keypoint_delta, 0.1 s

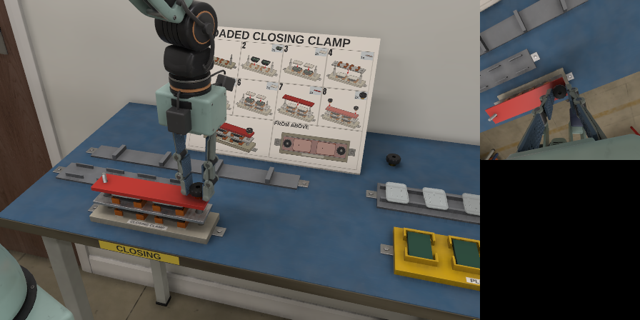R -77 443 609, 0 100 0, 91 0 -41, 30. Base. Camera 549, 0 54 84, 100 0 0

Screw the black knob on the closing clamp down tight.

R499498500507500498494500504 B500500500
